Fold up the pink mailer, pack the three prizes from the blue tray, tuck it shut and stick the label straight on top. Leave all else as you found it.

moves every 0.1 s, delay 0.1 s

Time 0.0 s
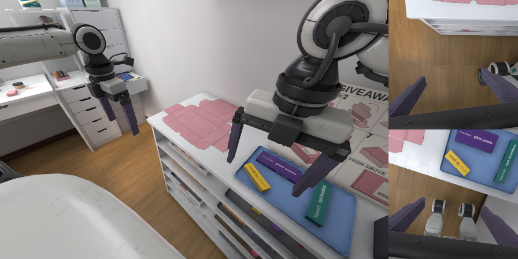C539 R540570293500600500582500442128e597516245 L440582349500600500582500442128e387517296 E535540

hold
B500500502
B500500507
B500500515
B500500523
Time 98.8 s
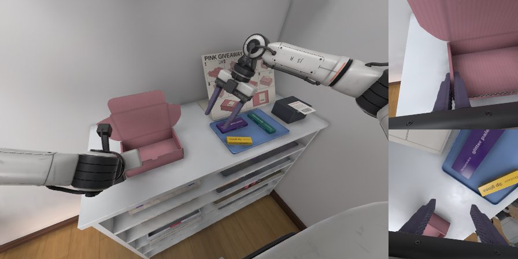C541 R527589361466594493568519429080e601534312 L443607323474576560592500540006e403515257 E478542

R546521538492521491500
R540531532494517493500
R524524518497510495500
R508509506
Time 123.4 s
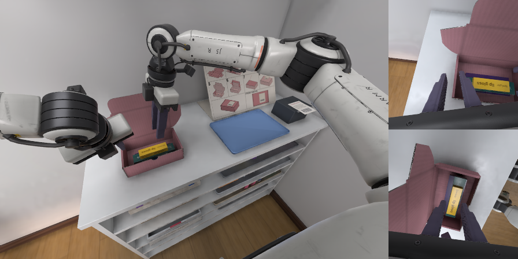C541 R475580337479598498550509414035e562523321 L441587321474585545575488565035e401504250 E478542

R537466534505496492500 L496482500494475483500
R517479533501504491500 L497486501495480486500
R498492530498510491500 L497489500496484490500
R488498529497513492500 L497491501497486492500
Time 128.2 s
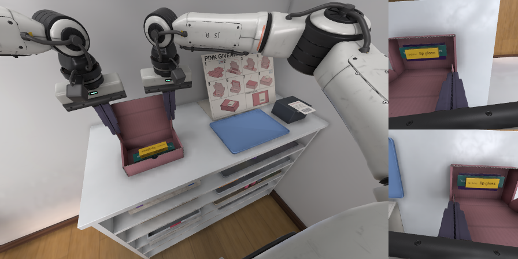C541 R483578349492598518405498469001e561514319 L442578331492598518413502451001e412498255 E478542

R506511488520500508500 L505511487520500510500e503478483
R506514487522500509500 L504515486522500510500e502489492
R506517487524500510500 L504517487523500511500e503501504
R506519489525500510500 L504519488525499512500e512509518
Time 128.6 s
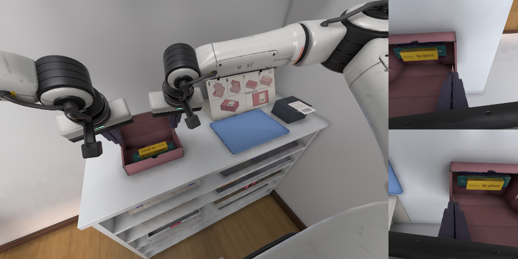C541 R485583344479585548405495469001e573513318 L444583326479585548412505452001e411490247 E478542

R506520492526500511500 L503521490526499511500e515523530
R504519494525501511500 L502520493525500510500e513543538
R502517495522501510500 L502518495522499509500e510552538
R501510497513500506500 L501511497513499505500e507537523
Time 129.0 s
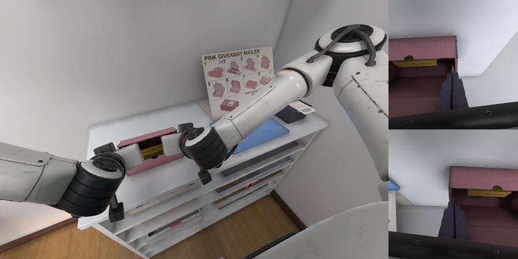C541 R487591339467557576407492465001e570522320 L446591322467556576411508455001e416500259 E478542

R500501500503500501500 L500503500503499501500
R499492503490501495500 L498494502490499497500
R498485505481501492500 L497486504481499493500
R497483506479500491500 L496484505479500491500e475470467
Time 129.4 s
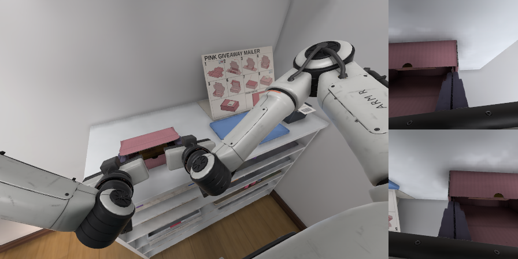C541 R487593339466551579407492465001e568524321 L446592321465551579411508455001e416506262 E478542

R498485505482500492515 L497486506481500491515e482478473
R498491503489501496500 L499492504489500494500
hold
R500500500500500500500
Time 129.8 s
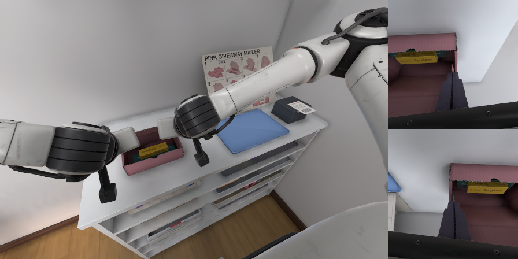C541 R487587341473573562406493467001e574514318 L445587323472573563412507453001e408497251 E478542

L500500500
hold
hold
hold
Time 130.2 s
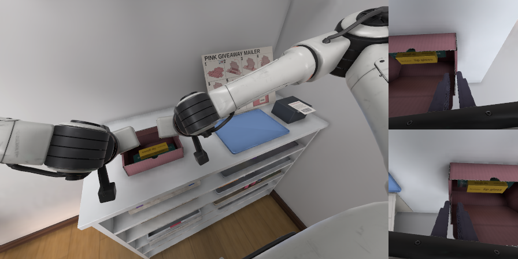C541 R486587341473573562406493467016e574514318 L445587323472573563412507453016e408497251 E478542

hold
hold
R509485482499497497500e505485493 L503486481497502499500
R516470466499493493500 L503476464495504497500e484479467
R512469467502487490500 L487484467497506490500e462492449
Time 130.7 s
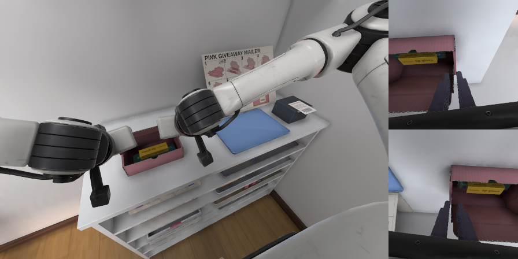C541 R489582336473575561407495464016e575512316 L446583318475575561411507455016e407495248 E478542

R504479477503482487500 L469502480498508483484e440518435
R499484482504479485500 L465514502498509479500e437545442
R498482481505476484484 L472518525497510478500e452558465
R495484484505476483500 L477520539497510480500e474548489
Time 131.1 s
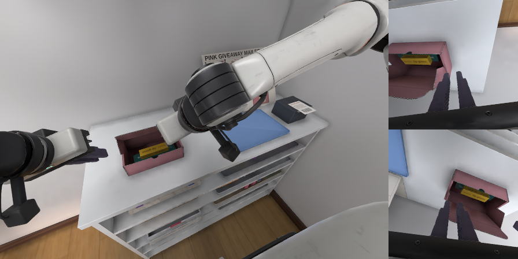C541 R491573326471577557421515440016e579503312 L435584314502580560411529465016e386501225 E478542

R490489489504478484500 L479519543498510482500e489535505
R486492491504479485500 L482516543499510483500e496534517
R483493492504479485500 L483515543498509484500e500540525
R481494494503480485500 L488516541498509484500e506542532
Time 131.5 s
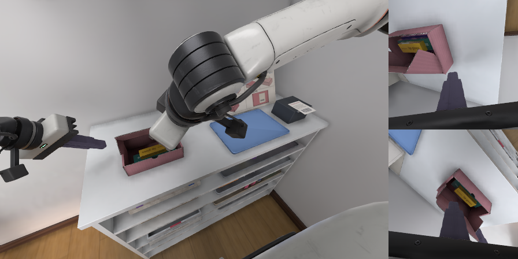C541 R486568320472580553451536420000e575497309 L426592332532578554418551476000e379520226 E478542

R479495494503479484500 L509516538498509484500e514541539
R478494494504476483500 L533515536499509485500e522537544
R477493495504475483500 L550513531499508487500e527528542
R475493496504476483500 L556511525499506488500
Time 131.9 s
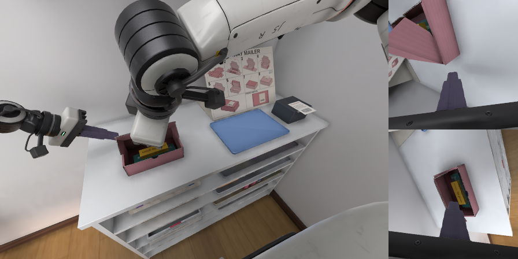C541 R477565318475584548491548413000e565493308 L432599348556569546429569484000e384537242 E478542

R468493501505476483500 L551508516499504492500
R463492505504476484500 L540505509500502496500
R474495504503484489500 L523502504500501499500
R491498502 L509501500
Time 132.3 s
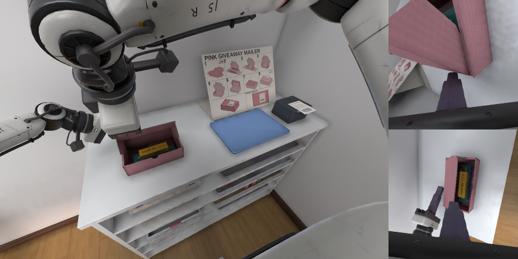C541 R463562318480587545532549419000e550492307 L451602354566563541436575486000e394544253 E478542

L502499500
R501500501500500501500
L500500500
R499504503502500501500 L502500497
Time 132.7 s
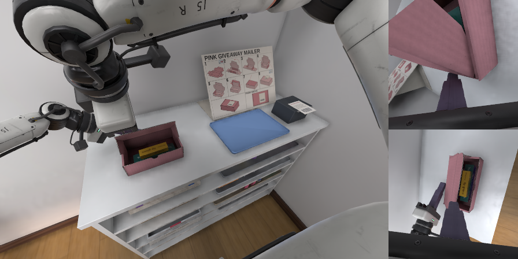C541 R462562319480587546535550421000e548493307 L452602354565564541436575486000e395544254 E478542

R499509505505500502500 L504500494
R500510503504499502500 L503500495
R500508500
R501508499
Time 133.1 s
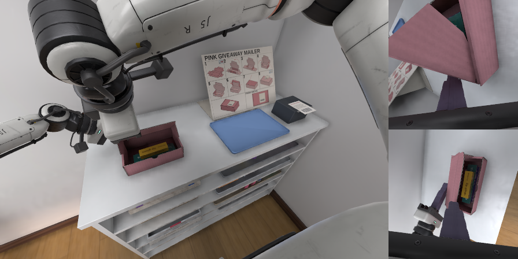C541 R462565320478584550534554423000e548493307 L453602353565564541436575486000e394544253 E478542

R501508499
R501508498
R502510497
R503517493504500502500
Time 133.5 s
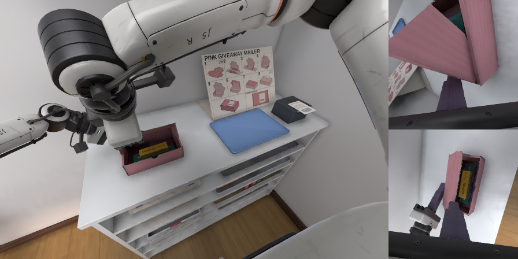C541 R462568319478584550534554423000e547494308 L453602353565564541435575486000e393544253 E478542

R504524491508500504500
R503528494510500504500 L502501498500500499500
R500529501511501505500 L502501498
R497528509511501505500e477508499
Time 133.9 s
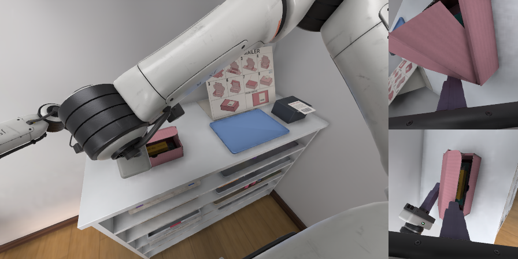C541 R464577315474576559531565430000e544495307 L453602353566563542436576487000e393544253 E478542

R495524512510500504500
R494519514507500503500
R493515514
R493509515
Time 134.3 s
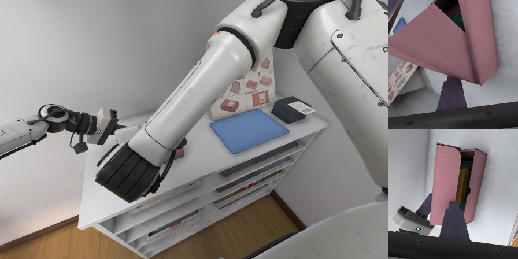C541 R462587320470567568527574439000e535500307 L453602353566563542436576487000e393544253 E478542

R494506514
R496503509
R500501502
R506493488497500498500
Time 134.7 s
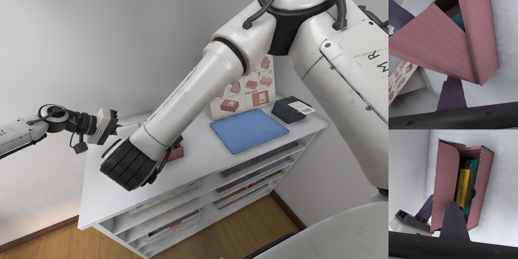C541 R460589325470567568527574439000e535502309 L453602353566563542436576486000e393544253 E478542

R511483476493500497500
R511469475490500496500
R508458481488500494500
R502455495488500494500
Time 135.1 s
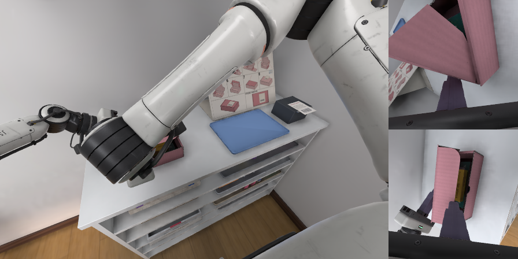C541 R464580316473575560530566431000e540497308 L453602353566563541436576486000e393544253 E478542

R495460508489500495540
R490478522490500496540e507501502
R487496530493500497540
R490503523496500499540
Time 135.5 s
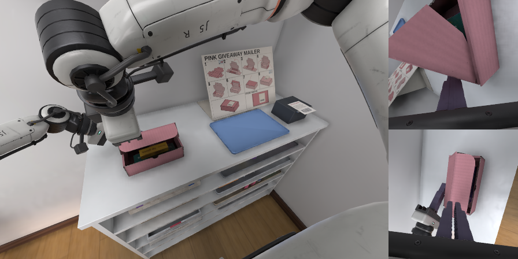C541 R461566322479586547534552422016e547493307 L453602353566563541436576486000e393544253 E478542

R496501509499500500533
hold
hold
hold
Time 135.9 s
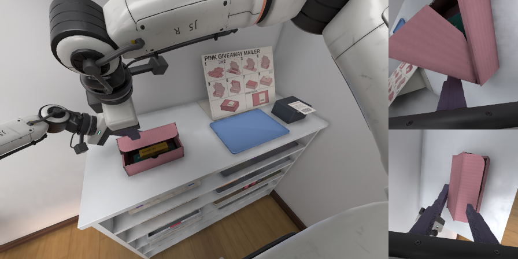C541 R460567326480587545535550421060e546496309 L453602353566563541436576486000e393544253 E478542

R499514501500499500500 L499500500500499500500
R498526502500498500500 L498500500500498500500
R499525502500498500500
R500517501500499500497
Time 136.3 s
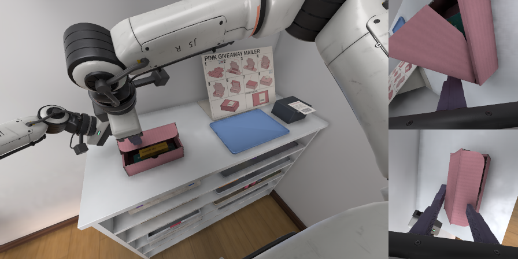C541 R459574326479587545536550421060e545498310 L453602353565563543436576485000e393544252 E478542

R500513501
R499513501500500500492
R499512501
R500510501500500500493
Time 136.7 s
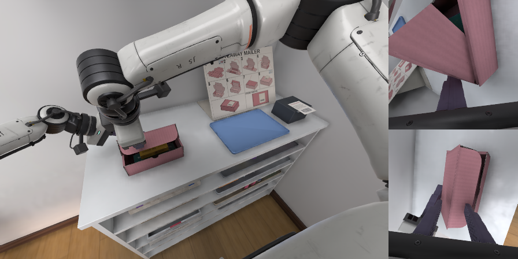C541 R459580327479587545537550421052e544501311 L452602353565563543436576485000e393544252 E478542

R500510501
R500511501500500500493
R500510500
R500508500501500500495
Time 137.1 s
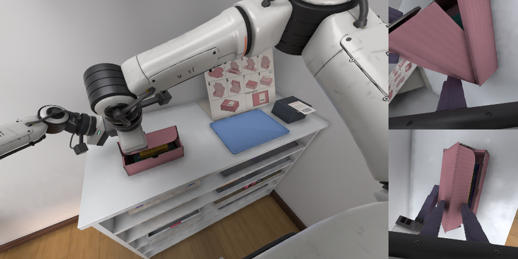C541 R459584327479587545537550421038e543503312 L453602353565563543436576485000e393544252 E478542

R501507499
R501506499500500500497
R501506499
R500506499
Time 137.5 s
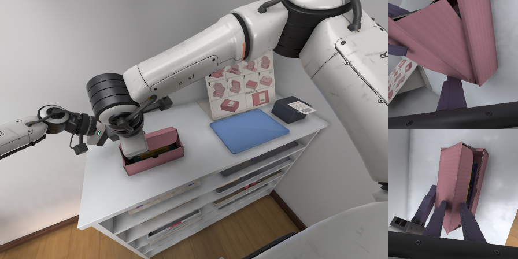C541 R459587326479586546536550422032e543504312 L453602353565563543436576485000e393544252 E478542

R500505500
hold
hold
hold
R501504499
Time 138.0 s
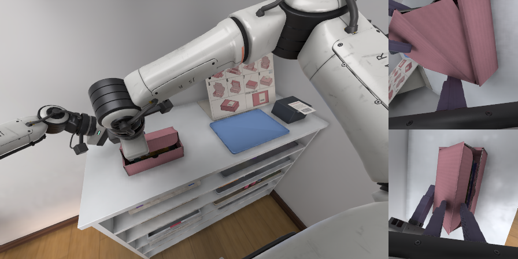C541 R459588326479587545537550422032e542505313 L453602353565563543436576485000e393544252 E478542

R502507497
R502509496
R502509496500500500504
R502509497
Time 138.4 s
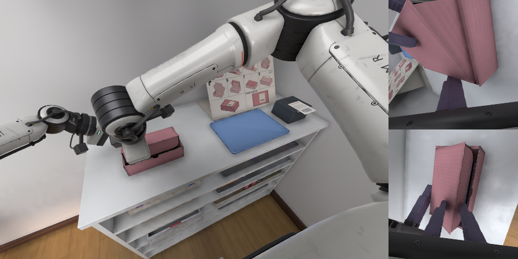C541 R460591325479586546536550422032e542506313 L453602353565563543436576485000e393544252 E478542

R502509496499500499511e498500500
R503509495494500497500
R503508493490500496507
R503508493488500495500
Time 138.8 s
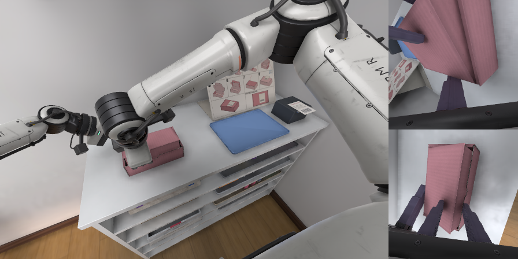C541 R461595323481589541538545419050e541507313 L453602353565563543436576485000e393544252 E478542

R503508494489499495500 L500500500
R502508496490500495500
R501508497492500496500
R500508499495500498500
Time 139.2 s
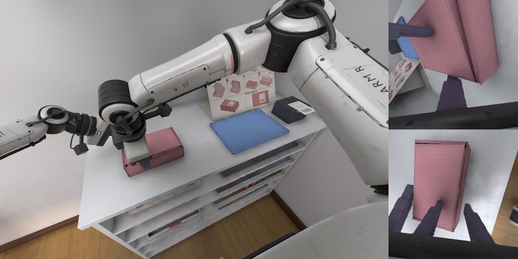C541 R462598321488596526540529413050e541511315 L453602353565563543436576485000e393544252 E478542

R500508500
R500506500
R500505500
hold
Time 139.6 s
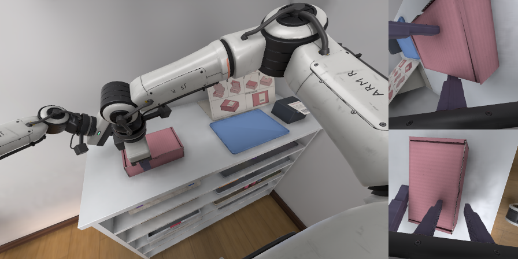C541 R462600320489596524541526413050e541513316 L453602353565563543436576485000e393544252 E478542

hold
R502476501
R507452504499500499480
R525453513501500500500
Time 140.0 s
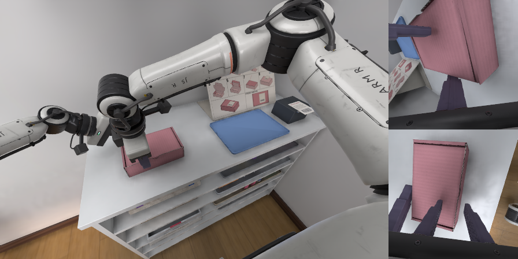C541 R464590321489597524541526413050e544509315 L453602353565563543436576485000e393544252 E478542

R544473522502500501500e549485501 L499497500501500501500
R555488529502500501500 L489485500505506504500
R558494530503500501500 L480471499510513508500
R559497530 L480472495515519511500
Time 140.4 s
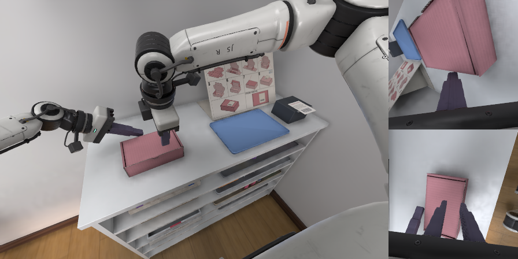C541 R482582331487596526541529414030e561505315 L449598352565563542433574493000e392543252 E478542

R559498530503501500500 L487481491518523512500
R559498531503501500500e558510486 L493487490519524513500
R559497530503500501500e556511481 L496489489520524513500
R559496529503500501500 L500490487520524513500
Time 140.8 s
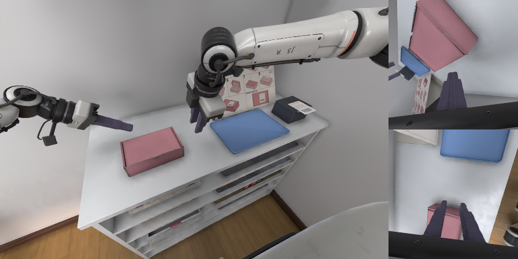C541 R511581345485594531540535415030e595511309 L444588348566565537426552541000e390540249 E478542

R559498527503501500500 L504493485519524513500
R561499525503501500500 L508495483519524513500
R562499522504500501500 L510497482519524513500
R563499517505500502500 L512497482519524513500
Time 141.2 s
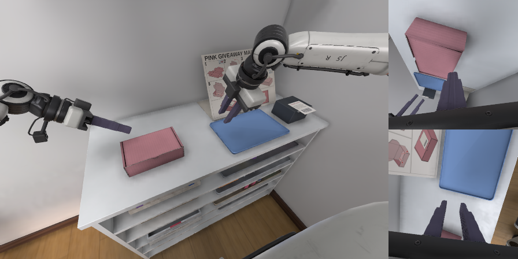C541 R534580355483592535539539416030e611518301 L446586342565568533437525574000e388540246 E478542

R564500513505501502500 L512498483518523512500
R565501510506501501500 L508499489511514507500
R565502507506501502500 L503500496503505502500
R565502505506501502500 L500500500500501500500
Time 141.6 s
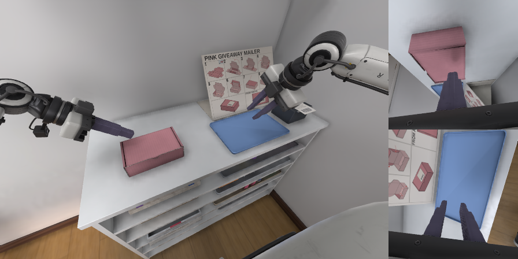C541 R562580361480588543537547420030e628532284 L450586336564571531457500590000e386540244 E478542

R565502503506501502500e514535459
R564502503506500502500
R564503503506500502500
R565504504505501502500e502523474
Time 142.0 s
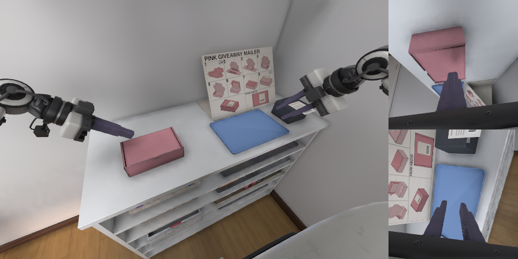C541 R591581362476583550534556425030e635548265 L450586336564570530458500591000e386540244 E478542

R565504506506501502500e500519480
R563507511506500502500e499512489
R561511517505500501500e499504500
R556517526504501501500e499496512
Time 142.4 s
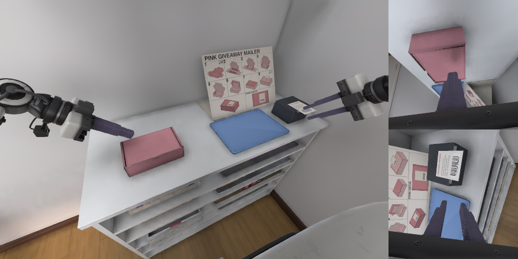C541 R619584366473577557532563429030e636556256 L450586336564570530458500591000e386540244 E478542

R548520530504501501500e499489520
R529513521e498492515
R510503508e499497506
Re500499500
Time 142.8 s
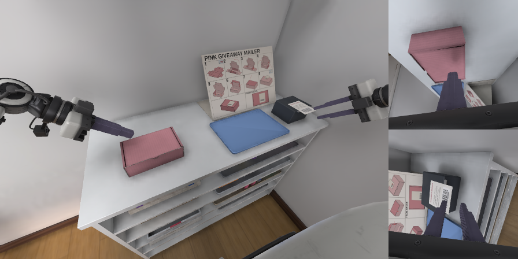C541 R635590375472574561530567432030e635553262 L450586336564571530458500591000e386540244 E478542

hold
R500500501
hold
L500500499
hold
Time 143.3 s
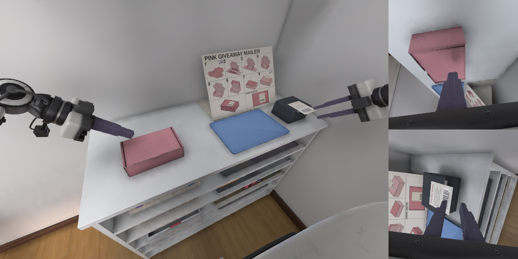C541 R635590375473575561530567432030e635553263 L450586336564570530458500591000e386540244 E478542

hold
hold
R498504505
R497507511
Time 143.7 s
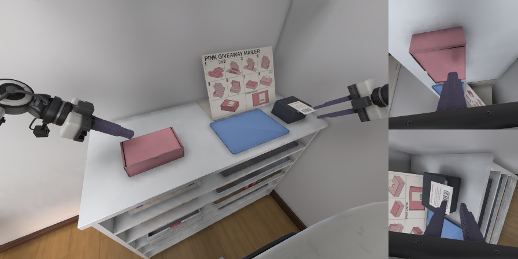C541 R635590375473575561530567432030e635553263 L450586336564570530458500591000e386540244 E478542

R496508513
R496505513
R495503512
R495502511
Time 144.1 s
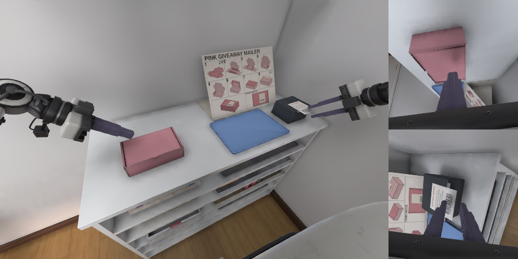C541 R634593381473575561530567432030e635550267 L450586336564570530458500591000e386540244 E478542

R497501507
hold
hold
R500500500501500500470
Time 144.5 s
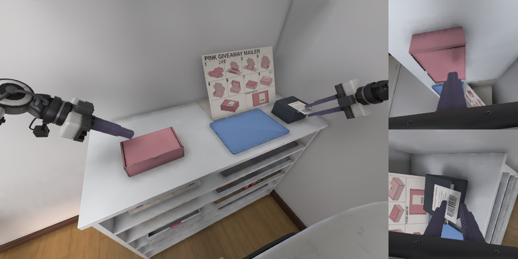C541 R632593383473575561530567432030e634547269 L450586336564570530458500591000e386540244 E478542

hold
R500500500500500500500
hold
hold
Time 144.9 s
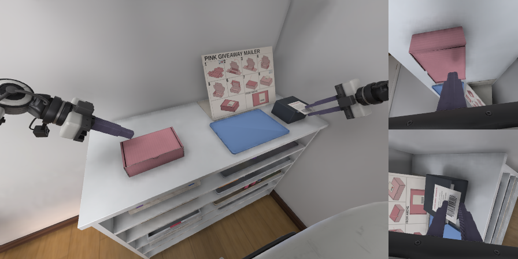C541 R633594383473575561530567432015e634547269 L450586336564570530458500591000e386540244 E478542

hold
R500507501
R499501501
R498493502 L501500501
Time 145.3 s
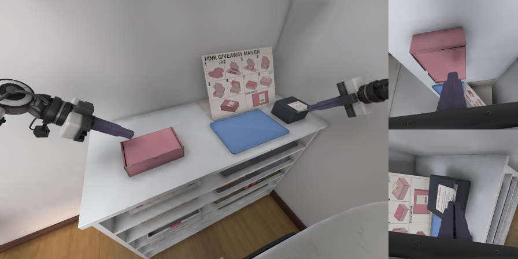C541 R633590384473573563530569434001e635548269 L450586336564570530458500591000e386540244 E478542

R497485504
R496476507
R496474509
R496473509
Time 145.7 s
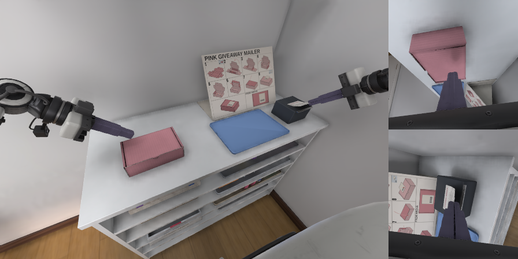C541 R631583386473574561530567432000e634544272 L451586336564570530458500591000e386540244 E478542

R498469504
R500467499
R501479498
hold
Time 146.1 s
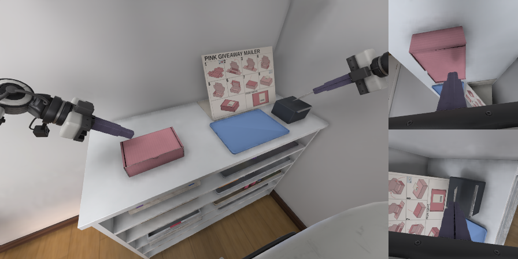C541 R631570387472574561530567432000e633540275 L451586336564570530458500591000e386540244 E478542

hold
R500500500
R496499499
R474500493
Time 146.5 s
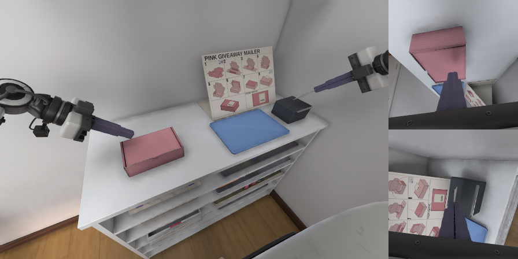C541 R630570387473574561530567432000e633540275 L451586336564570530458500591000e386540244 E478542

R451501486
R441501482e504518486
R439501482e502513491
R438501482e501507495
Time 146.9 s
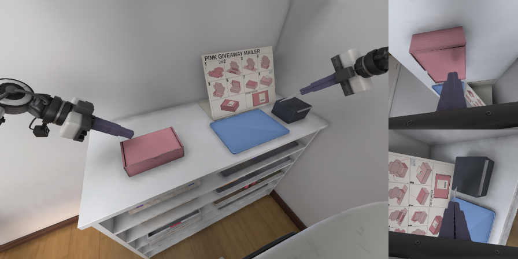C541 R606569380473574562530567432000e634546269 L451585336564570530458500591000e386540244 E478542

R438502481499498501500e500501499
R438502482e499496504
R438501483e498492508
R438502482
